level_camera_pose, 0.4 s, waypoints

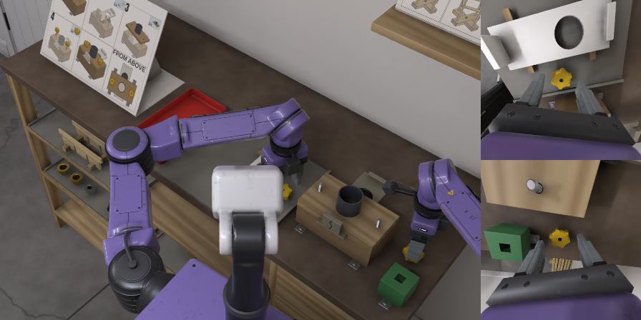R 394 1144 826, 0 100 2, 36 -2 93, 62. L 108 1141 993, 1 100 2, 90 -2 44, 62. Base. Camera 1199, 1 73 68, 100 -1 0
R598786457500600502536498593062 L527785498501600502590498544062 B500500500

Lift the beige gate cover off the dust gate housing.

R588763462499598519572488568079 L522774496512598514599488496070
